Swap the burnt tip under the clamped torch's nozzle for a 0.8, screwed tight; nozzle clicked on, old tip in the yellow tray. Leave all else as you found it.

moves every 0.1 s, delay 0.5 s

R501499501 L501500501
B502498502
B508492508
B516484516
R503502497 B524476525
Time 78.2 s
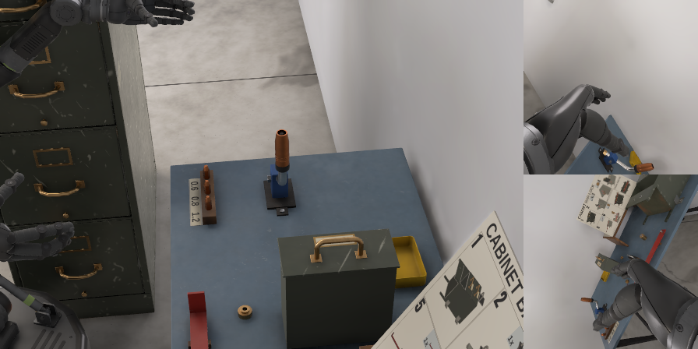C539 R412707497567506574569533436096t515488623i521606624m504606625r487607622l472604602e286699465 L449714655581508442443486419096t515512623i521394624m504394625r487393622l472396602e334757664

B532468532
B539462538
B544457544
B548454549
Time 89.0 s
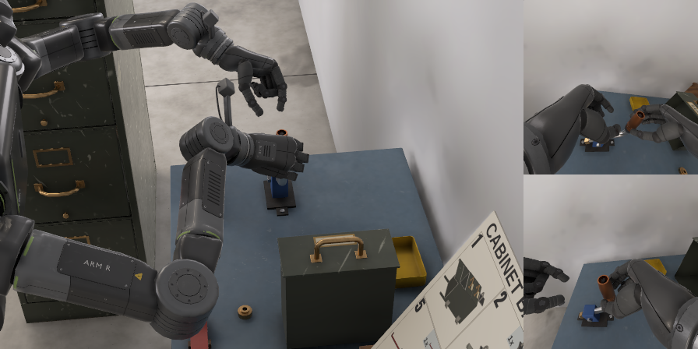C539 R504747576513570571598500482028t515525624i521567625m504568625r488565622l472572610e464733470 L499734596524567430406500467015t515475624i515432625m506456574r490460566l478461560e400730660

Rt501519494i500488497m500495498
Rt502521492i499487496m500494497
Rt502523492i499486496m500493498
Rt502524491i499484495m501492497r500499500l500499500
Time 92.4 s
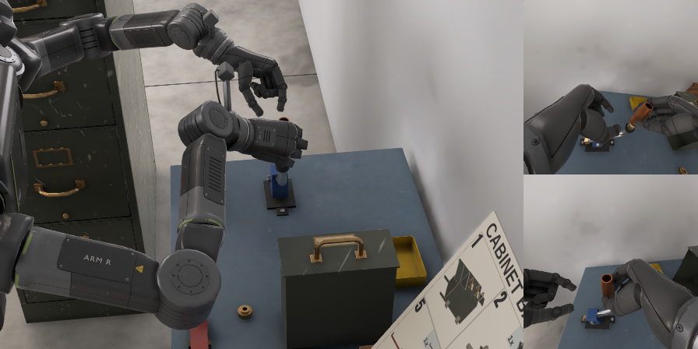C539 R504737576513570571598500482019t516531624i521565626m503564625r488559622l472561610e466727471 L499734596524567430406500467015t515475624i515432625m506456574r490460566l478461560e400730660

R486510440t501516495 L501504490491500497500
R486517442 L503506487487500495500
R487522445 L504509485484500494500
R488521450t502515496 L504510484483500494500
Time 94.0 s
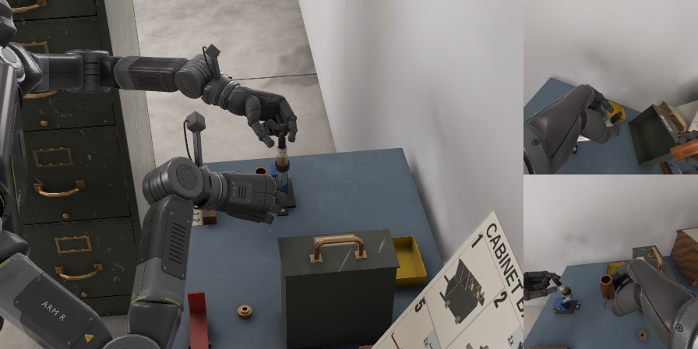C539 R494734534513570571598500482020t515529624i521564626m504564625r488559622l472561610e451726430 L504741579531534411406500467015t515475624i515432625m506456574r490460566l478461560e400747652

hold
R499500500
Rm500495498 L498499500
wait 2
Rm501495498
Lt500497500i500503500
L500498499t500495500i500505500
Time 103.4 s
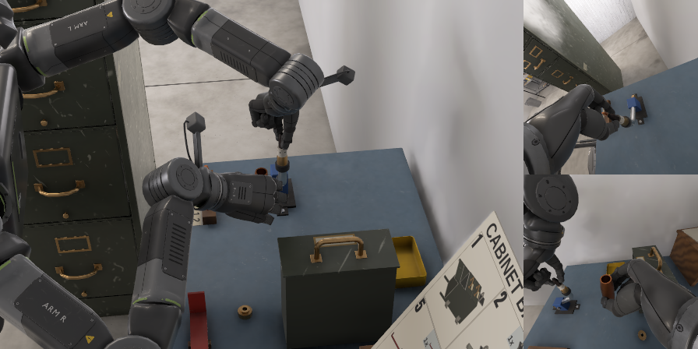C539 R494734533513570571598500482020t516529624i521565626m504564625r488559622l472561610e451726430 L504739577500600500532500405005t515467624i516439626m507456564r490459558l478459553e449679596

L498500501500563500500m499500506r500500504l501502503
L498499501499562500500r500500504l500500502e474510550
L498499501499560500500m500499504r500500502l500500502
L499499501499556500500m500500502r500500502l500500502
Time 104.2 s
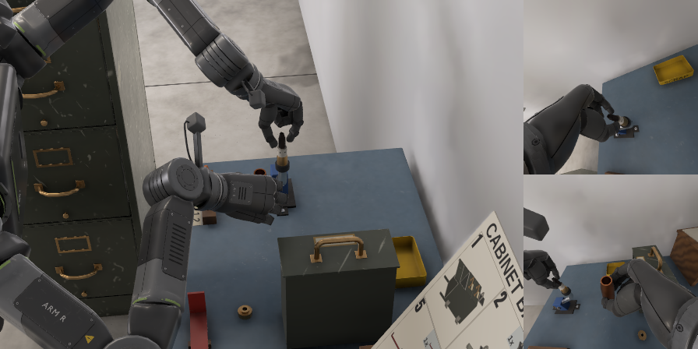C539 R494734534513570571598500482020t515529624i521564625m504564625r488559622l472561610e451726430 L504739577499600500403500477009t515470624i515436625m506457571r490459563l479461557e430673634

L500499501500544500500e510542504
L499500501500545500500
Rt503516496i499490497 L499500500500549500500
L499499500500553499500
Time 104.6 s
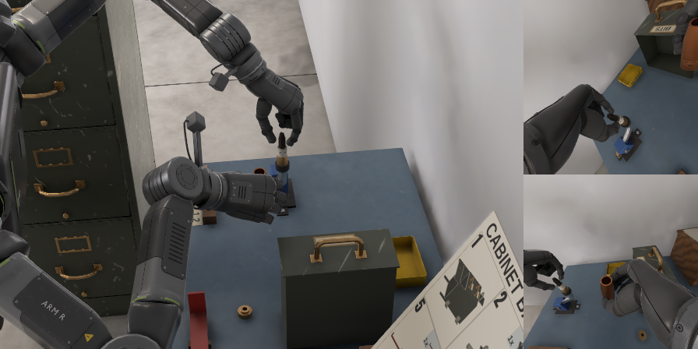C539 R494734534513570571598500482020t515529624i521564625m504564625r488559622l472561610e451726430 L504739577500600501406499535009t515470624i515436625m506457573r490459565l479462559e427679641

L499499499500558499500e532514462
L499499499500560499500
L499499499500558500500
L498499499500550500500
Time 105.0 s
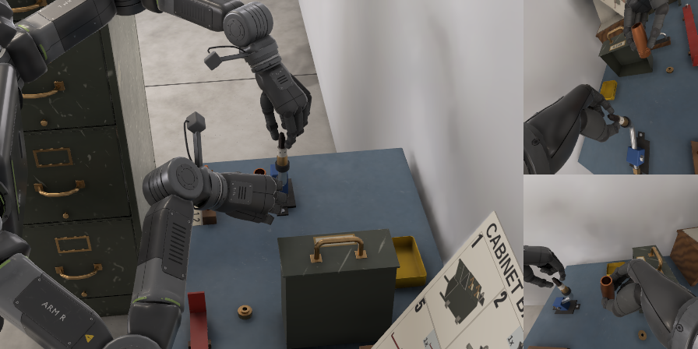C539 R494734534513570571598500482020t515529624i521564625m504564625r488559622l472561610e451726430 L504740577499600500440500580009t515470624i515436625m506456574r490460566l478461560e429693644

L498499499501531500500
L498498500
hold
hold
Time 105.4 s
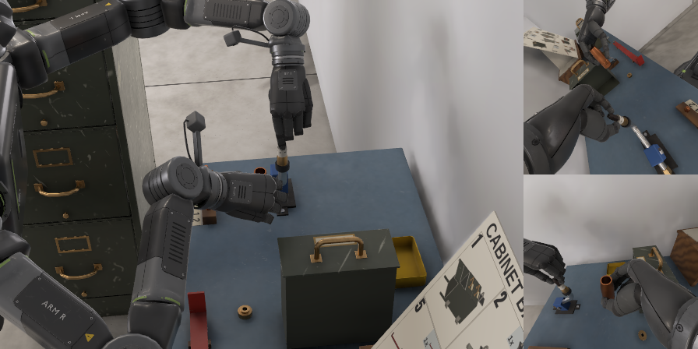C539 R494734534513570571598500482020t516529624i521564625m504564625r488559622l472561610e451726430 L505739578500600500510500600009t515470624i515436625m506456574r490460566l478461560e440699631

L499499501500500500500
hold
Lt499498500i500503500
L499500500500499500500t500496500i501504500
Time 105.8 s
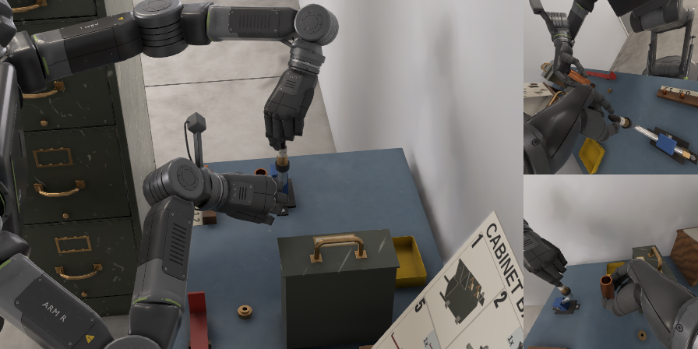C539 R494734533513570571598500482020t516529624i521564625m504564625r488559622l472561610e451726430 L504739577500600499553501585009t515470624i515436625m506456574r490460566l478461560e448699616

L498499500500497500500i501504500
L498499501500495500500t500497500i500505500
L498499501500493500500t500502500i500504500e495497510
L499499500500487500500i500504500
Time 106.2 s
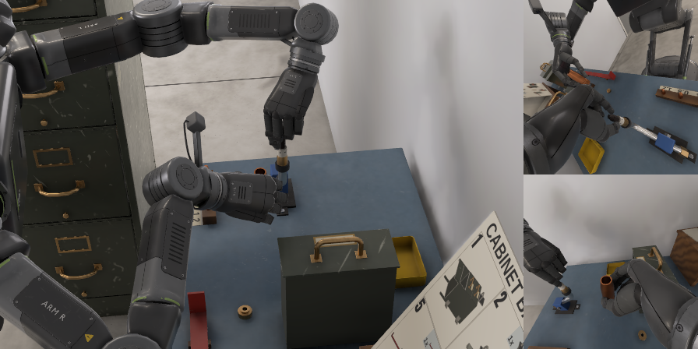C539 R494734534513570571598500482020t516529624i521564625m504564625r488559622l472561610e451726430 L504739577500600499553501585009t515470624i515436625m506456574r490460566l478461560e448699616

L499499500501480500500t500497499i500502499
L499499501500467499500t501491498i501507497m500500498r500499498l501499498
L499499501500455499500t501492499i501506498m500500497r500500497
L499498502500445499500t501494499i501505498m500500497l501500497e466494549
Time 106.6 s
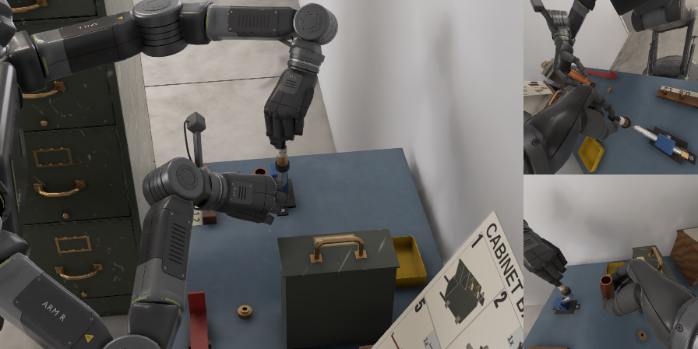C539 R494734534513570571598500482020t516529624i521564625m504564625r488559622l472561610e451726430 L504739577500600500550501586004t515467624i516440625m506456574r490460566l478461560e447699617

L499498501500442500500t501493498i501508497m500500497r500500497l500500497e466483541
L499499500499444500500t501492498i501509497m500500497r500500497
L499499500499449499500t501492497i502511496m500500497r500500497l500500498e477472519
L499498500499452499500t501490497i502513496m500500497r500500497l501499498
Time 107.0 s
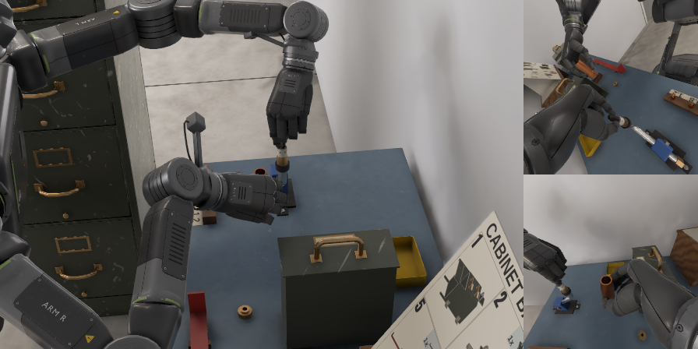C539 R494734533513570571598500482020t516529624i521564625m504564625r488559622l472561610e451726430 L504740577500600500527500596003t515467624i516442625m506456574r490460566l479461559e443699626

L499498500500455500500m500500497l501499498
L499498500500455500500t502490497m500500497r500499497l500499498
L498499500500455500500m500500497l500500498
L498499500500453500500e508484485
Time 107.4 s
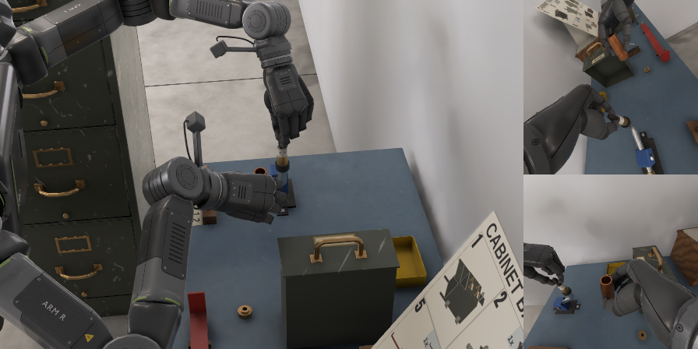C539 R494734534513570571598500482020t516529624i521564625m504564625r488559622l472561610e451726430 L504740577499600501456499590002t515466624i516442625m506456570r491460562l479461556e432694642

Rt501516496 L498499500500450500500m500500497r499499499l500499499
L499499500500445500500
L499499500501440500500e527485456
L499499500501436501500t501490497m500499499r500499499l500499499
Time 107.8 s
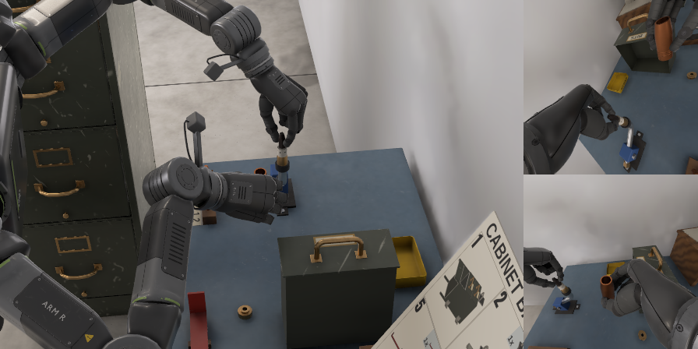C539 R494734534513570571598500482020t516529624i521564625m504564625r488559622l472561610e451726430 L504739577500600500412500548002t515466624i516442625m507456567r491460559l479460553e427683643

L499498499501436501500e529493445
L499498499500436501500
L498498499501437501500
L498499500500436501500e523515450
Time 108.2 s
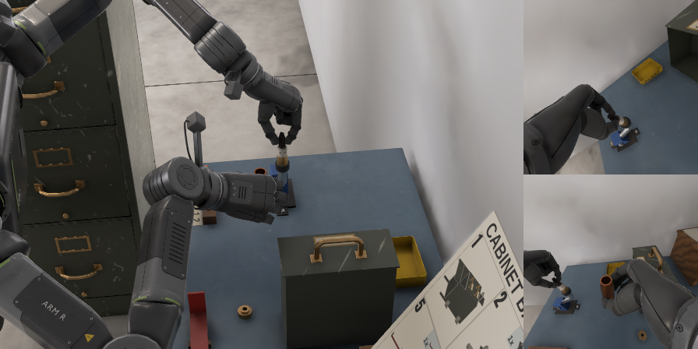C539 R494734534513570571598500482020t515529625i521564625m504564625r488559622l472561610e451726430 L504739577500600499401500486002t515465624i516442625m507456563r490459557l479459552e431677636

L498499499500437501500
L498499499500440501500e516518454
L498499499500447501500e511514458
L498498499500465501500
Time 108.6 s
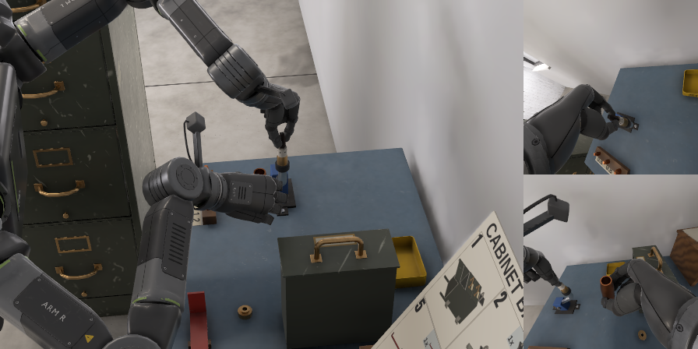C539 R494734534513570571598500482020t515529625i521564625m504564625r488559622l472561610e451726430 L505739577500600499453499412002t515466624i516443625m507455562r490458556l478458551e443676613

L498498499499484500500
L498499499499496501500
hold
hold
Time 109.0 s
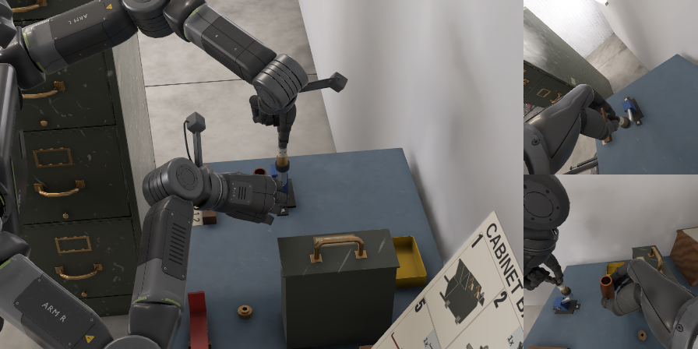C539 R494734533513570571598500482020t515529625i521564625m504564625r488559622l472561610e451726430 L505739577501600500522500403002t514466624i516443625m507455562r490458556l478458551e448680600

hold
L498498499499504500500t501494499i501506498
L498498499499508500500t500499500i500501500e498493503
L498499499500514500500t500501500i500499500
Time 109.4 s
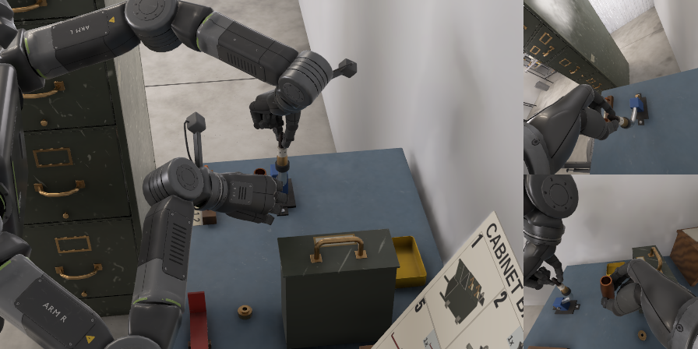C539 R494734534513570571598500482020t515529625i521564625m504564625r488559622l472561610e451726430 L505739578501600500551500414002t514466624i516443625m507455562r490458556l478458551e450682593

L498499500500520500500t500502500i500499500
L499499500500532500500t500503500i500499500
L499499501499544500500t500504500i500498500e489479525
L499499501500554500500t500502500i500498499
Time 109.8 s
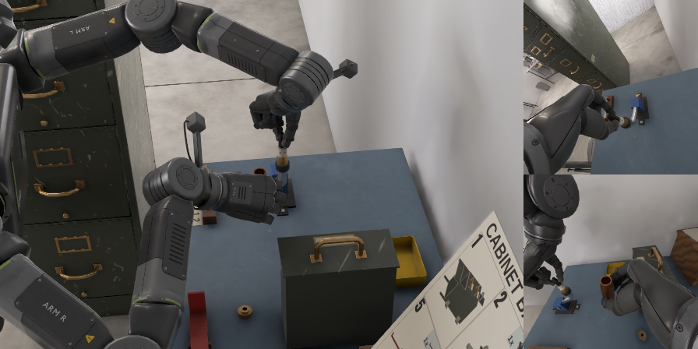C539 R494734534513570571598500482020t515529625i521564625m504564625r488559622l472561610e451726430 L504739577500600500550500414002t515466624i516442625m507455562r490458556l478458551e450682593

L498499501500559500500
L498498501500562500500m500500501e479487547
L498499501499563500500i499498500m500499503r500501504l500500503e476491550
L498499501499562500500m500501505l500501504
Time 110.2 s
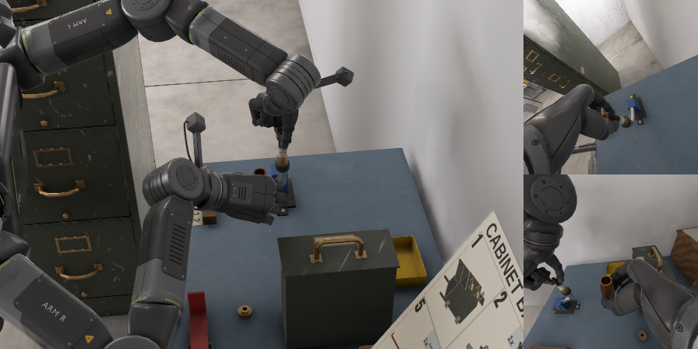C539 R494734533513570571598500482020t515529625i521564625m504564625r488559622l472561610e451726430 L504739577500600500526500403005t515467624i516440626m507455562r490458556l478458551e448678597

L498500500499562500500t500501500m500502508r500502507l501502506e473506552
L499499500499560500500m500501505r500501505l500501503
L499499501500558499500r500501504
L500499501500553499500m499500502r500500502l500500502
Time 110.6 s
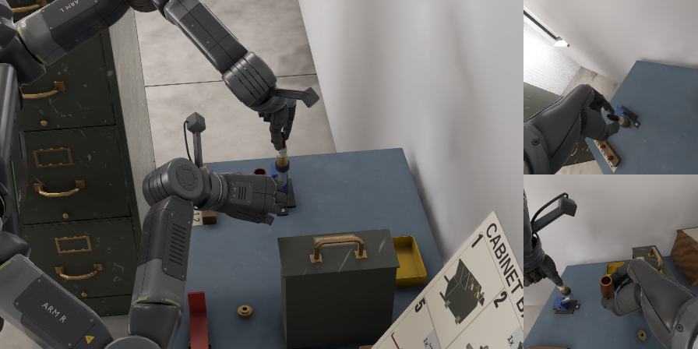C539 R494734533513570571598500482020t515529625i521564625m504564625r488559622l472561610e451726430 L505739577500600500443500418008t515470624i516438625m507455563r490458556l478458551e439669617

L499499501499548500500m499500502r500500502e488520524
L500499501499545500500r500500502
L500499500499543500500m500500502e500530514
L500499500500544500500m500500502l500501501e506542509
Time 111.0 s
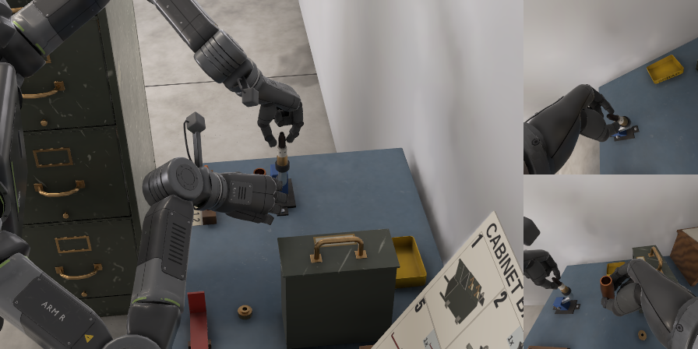C539 R494734534513570571598500482020t515529625i521564625m504564625r488559622l472561610e451726430 L504739577499600500403499477009t515470624i515436625m507456570r490460563l478460556e432672631

L499500501500544500500m500500502
L499500501500547500500
L499499500500551500500m500500501
L499499499500556500500l501500501
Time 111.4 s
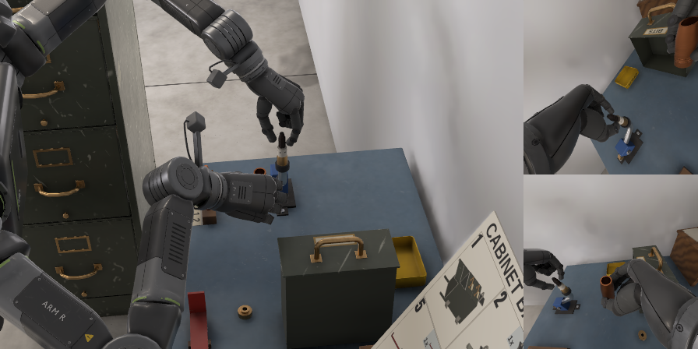C539 R494734534513570571598500482020t515529625i521564625m504564625r488559622l472561610e451726430 L504739577500600500409500541009t515470624i515436625m506456571r490460565l478460558e426679642

L499500499500560499500e534512456
L499499499500559499500
L499498499500556499500
L498499499500541500500
